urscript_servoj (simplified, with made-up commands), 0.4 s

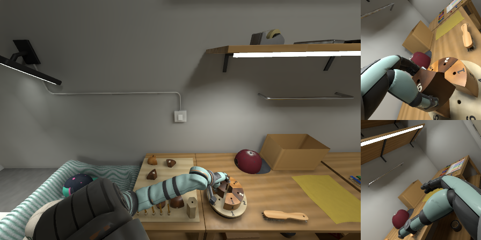R joints -33 25 9 127 120 -29 11, 320 -274 1075, 49 87 -2, 87 -49 6, 81, tips 13 -10 103, 18 89 104, 3 90 105. L joints 8 31 -21 117 33 -69 43, 455 198 968, 27 -6 -96, -93 22 -28, 53, tips 13 -5 105, 18 -70 105, 3 -71 105. Torso joints 380. Base. Head 46 28. Camera 64 65 1539, 60 64 -48, 72 -69 -1
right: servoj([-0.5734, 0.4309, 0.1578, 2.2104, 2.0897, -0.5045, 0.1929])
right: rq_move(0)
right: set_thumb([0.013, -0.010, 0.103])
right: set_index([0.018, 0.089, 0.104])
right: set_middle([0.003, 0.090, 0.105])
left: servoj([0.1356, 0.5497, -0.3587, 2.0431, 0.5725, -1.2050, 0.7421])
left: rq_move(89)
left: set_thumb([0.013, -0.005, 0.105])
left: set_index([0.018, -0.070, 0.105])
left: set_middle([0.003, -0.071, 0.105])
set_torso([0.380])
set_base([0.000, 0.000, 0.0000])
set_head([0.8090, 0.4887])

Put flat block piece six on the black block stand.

right: servoj([-0.5731, 0.4302, 0.1588, 2.2092, 2.0922, -0.5068, 0.1919])
left: servoj([0.1317, 0.5190, -0.3824, 2.0253, 0.5293, -1.1891, 0.7423])
left: rq_move(136)
left: set_thumb([0.014, -0.022, 0.104])
left: set_index([0.017, -0.060, 0.104])
left: set_middle([0.003, -0.065, 0.104])
set_base([0.000, 0.000, -0.0001])
set_head([0.8077, 0.4885])
